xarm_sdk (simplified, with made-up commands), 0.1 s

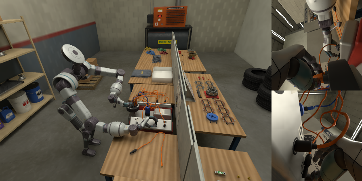R 998 -249 86, 89 21 -40, 14 71 68, 27, tips 21 35 153, 34 83 154, 9 82 155. L 721 -68 174, 94 29 -16, -33 89 -31, 7, tips 17 -43 153, 35 -69 155, 8 -73 156. Base. Camera 1018 -1352 1148, -16 84 -52, 99 16 -4
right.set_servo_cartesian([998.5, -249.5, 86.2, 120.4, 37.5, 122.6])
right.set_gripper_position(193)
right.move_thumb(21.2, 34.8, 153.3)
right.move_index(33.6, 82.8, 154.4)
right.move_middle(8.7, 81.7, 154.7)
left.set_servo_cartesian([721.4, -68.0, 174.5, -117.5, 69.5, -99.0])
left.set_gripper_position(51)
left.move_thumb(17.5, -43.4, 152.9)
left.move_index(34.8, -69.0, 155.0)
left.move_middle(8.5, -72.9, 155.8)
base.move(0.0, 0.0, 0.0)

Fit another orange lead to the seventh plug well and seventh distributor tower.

right.set_servo_cartesian([998.7, -249.2, 84.9, 120.5, 37.5, 122.5])
right.set_gripper_position(207)
right.move_thumb(21.0, 34.4, 153.4)
right.move_index(33.7, 83.8, 154.5)
right.move_middle(8.6, 81.9, 154.8)
left.set_servo_cartesian([722.9, -66.5, 170.4, -117.8, 69.7, -99.2])
left.set_gripper_position(0)
left.move_thumb(23.1, -63.8, 146.4)
left.move_index(32.0, -57.8, 150.9)
left.move_middle(7.8, -59.9, 149.1)
base.move(0.0, 0.1, 0.0)
